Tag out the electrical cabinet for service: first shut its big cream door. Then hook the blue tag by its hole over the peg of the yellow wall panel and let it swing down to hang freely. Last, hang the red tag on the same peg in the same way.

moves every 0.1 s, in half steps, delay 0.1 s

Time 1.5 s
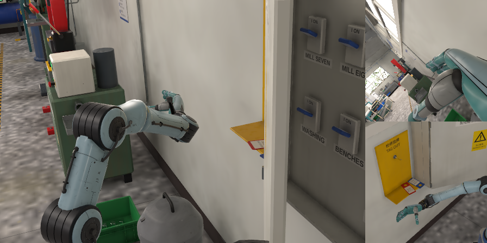C523 R465642646421509561559485579115t518487647i525624648m505625649r485625645l467623622e442603501

hold
R505498488498504498500t500503501i500496501m500496500r500496500l500497501
R513494471496508492500t500507501i500493501m500493500r500493500l500495503
R527486439495516484500t500510501i500490500m500490500r500490500l500493504
R542480408491526474500t500511500i500490500m500489500r500490500l500494503
R551474380487534467500t500510500i500490500m500489500r500489500l501494503
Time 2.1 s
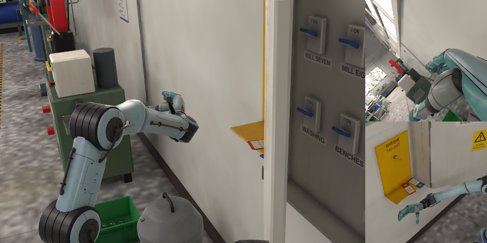C523 R466642643423512563561484577105t518494648i525616650m505618649r485618645l466618625e440602498

R556474366486538463500t500510500i500490500m500489500r500489500l500495502
R556474360486540461500t500511500i500490500m500489500r500489500l500494502
R556476358486542461500t500511500i500490500m500489500r500489500l500491502
R554476358484542461500t500510500i500489500m500489500r500489500l500490501
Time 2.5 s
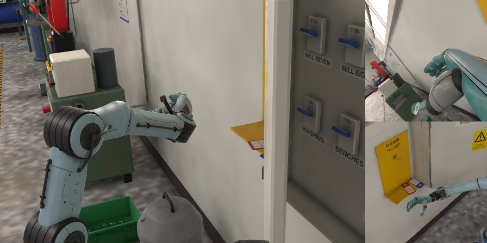C523 R476638625440528575571477566079t518507648i525603649m505604649r485604645l467610629e430597478

R552476358484542461500t500510500i500489500m500489500r500489500l500490500
R550476358484542461500t500509500i500489500m500489500r500489500l500490500
R548476358484542461500t500509500i500493500m500490500r500490500l500490500
R548478358482542461500t500509500i500494500m500495500r500495500l500494500
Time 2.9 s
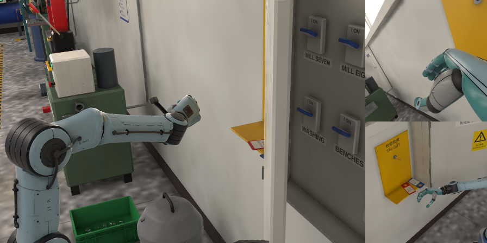C523 R485635603465544583579466551053t518520648i525590649m505590649r485590645l467596630e415596459

R546480358482542463500t500500499i500498500m500499500r500497500l500495500
R546480358481544465500t501508498i500492499m500497499l500495500
R542480358481544465500t500501500i500498500m500498500l500498500
R540478358481544465500t500502500i500498500m500499500r500499500l500498500
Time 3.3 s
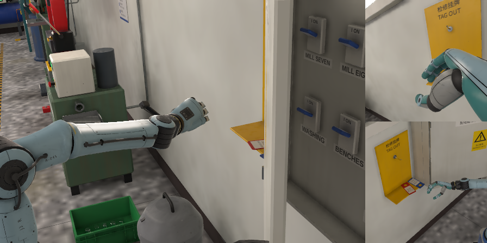C523 R494633581493555583581454537041t518526647i525583649m505584649r485584645l467588630e400600445

R538480358479544467500t500509499i500496499m500497500
R538480358479546469500t500501500i500501500m500500501
R536482357479546471500m500501500
R534480357479548471500m500501500
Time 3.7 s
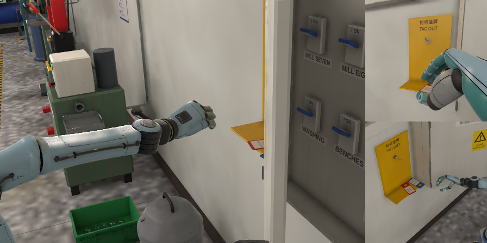C523 R502630559522561576579443523029t518533647i525579649m505581649r485583645l467586630e385606436

R532482357479548473500
R530480359479548475500e429548479
R530480359479548477500
R526480359477548479500
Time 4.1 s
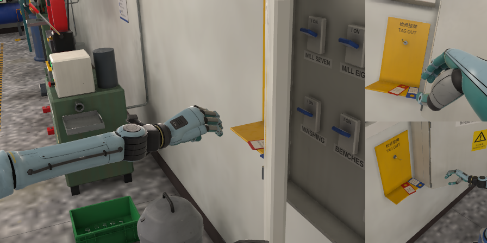C523 R508627537548563561573433511035t518529648i525582649m505582649r485583645l467586630e372614431

R524482357477548481500
R524482357475550481500
R522482357477550483500
R520480357475550485500
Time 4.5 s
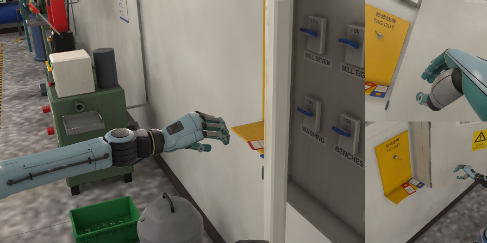C523 R513624514567562540567426501036t518529648i525582649m505582649r485583645l467586630e362619432

R518480357475550487500
R516480357472550489500
R514480358472552491500e472512549
R511482374476546493500
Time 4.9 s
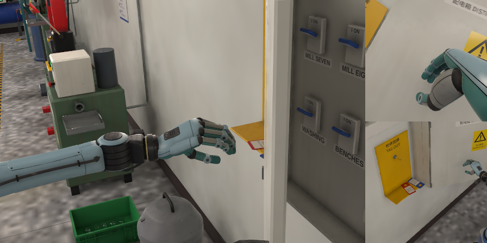C523 R517621491579560513561421495036t518529648i525582649m505582649r485583645l467586630e354622438

R508486400480538495500
R505492434486526497500
hold
hold
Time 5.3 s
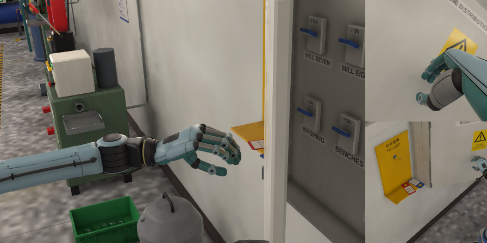C523 R518619473581557490557418491036t518529648i525582649m505582649r485583645l467586630e350623445

hold
hold
hold
R510500502
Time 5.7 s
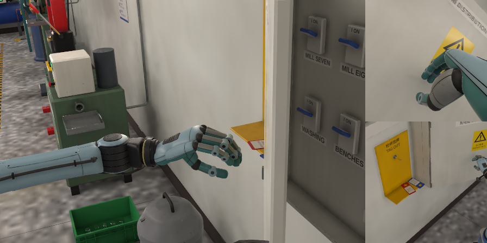C523 R518618471581557487556418491036t518529648i525582649m505582649r485583645l467586630e351623445

R524500507
R543500514
R561500521
R573500527
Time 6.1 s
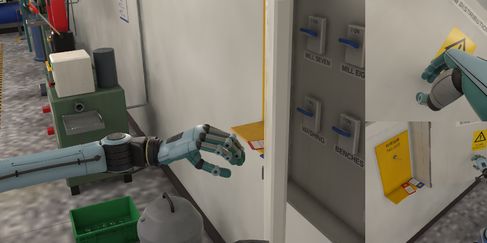C523 R521618472581557486556418491036t518529648i525582649m505582649r485583645l467586630e354621446

R579500529
R581500530
R581500530
R581500530m500501500
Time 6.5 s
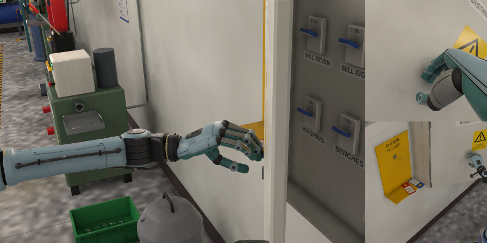C523 R533618476581557486557418491035t518529648i525582649m505582649r485583645l467586630e365615449

R589504532i500504501m500506502
R589504532i500505501m500506501
R585502530i501505501m500502501
R581500530
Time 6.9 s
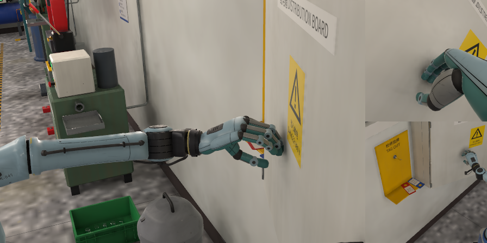C523 R545618481581557486557418491036t518529648i525581649m505583649r485583645l467586630e378609452

R579500529i500501500m500499500
R577500527i500499500
R571500525
R561498523
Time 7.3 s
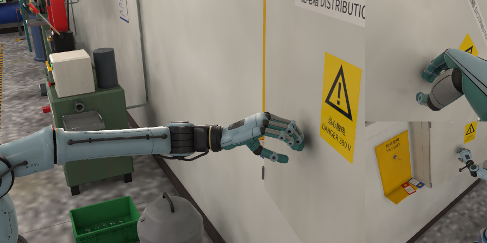C523 R557618485581558486557418491037t518529648i525584649m505583649r485583645l467586630e390605457

R549500518i500499500
R535500514
R526500509
hold
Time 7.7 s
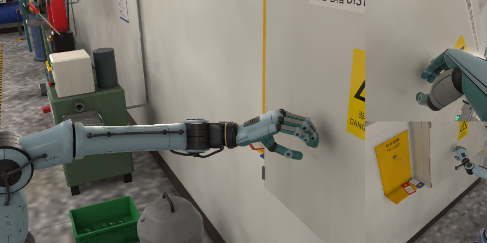C523 R566618489581557486557418491036t518529648i525583650m505583649r485583645l467586630e399603459

hold
hold
hold
R494502506
R485508513
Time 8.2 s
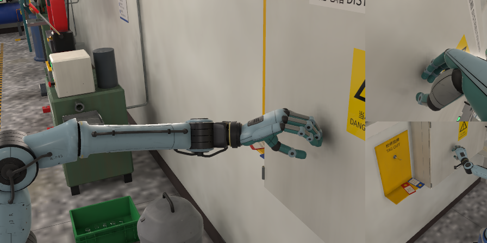C523 R568618489581557486556418491036t518529648i525583650m505583649r485583645l467586630e401603460

R471518527
R458526540e483514477
R447538560
R443548578500500498500
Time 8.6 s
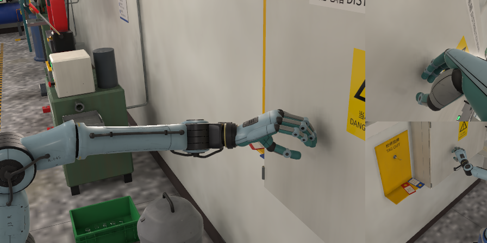C523 R564620492581557487556418491036t518529648i525583650m505583649r485583645l467586630e400604458

R442558596
R445566610498500496500
R451570620498500494500
R454574628498500494500
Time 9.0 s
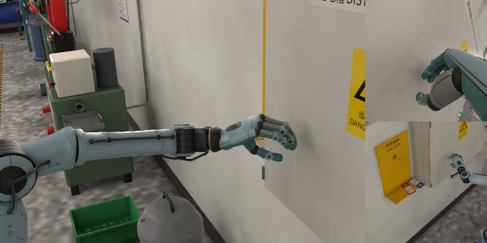C523 R556628506582556486555417491036t518529648i525583650m505583649r485583645l467586630e401605454

R456576632498500494500
R456574632498500492500
R458576632
R462574632498498492500
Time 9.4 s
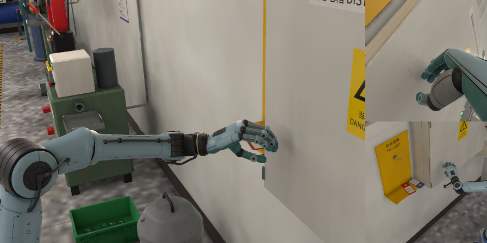C523 R548639525584552485551415491036t518529648i525583650m505583649r485583645l467586630e412605456

R466574633
R472572633498498494500
R476570633498500494500
R478570633498500494500
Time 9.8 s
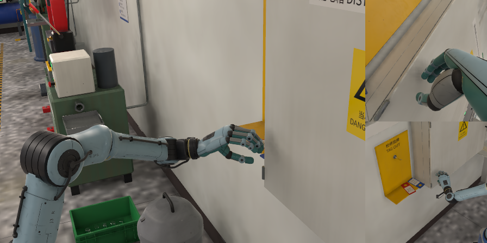C523 R543650545586549485548413492036t518529648i525583650m505583649r485583645l467586630e423606468

R480570631500500494500e555534619
R480570629500500494500
R482568627500498494500
R489566624498498494500
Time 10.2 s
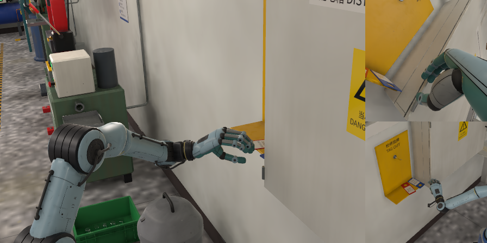C523 R540660565587546485545411492036t518529648i525583650m505583649r485583645l467586630e432610486

R503558608
R520550587498498496500
R548536556500500496500
R569524529
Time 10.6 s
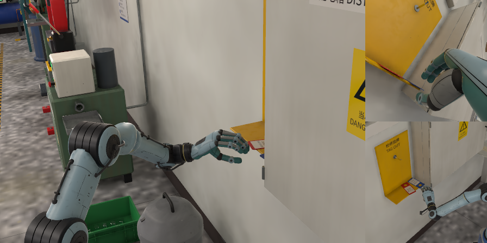C523 R539669583589544484543410493036t518529648i525583650m505583649r485583645l467586630e438616504

R588514506
R594506492
R589502488
R577502485
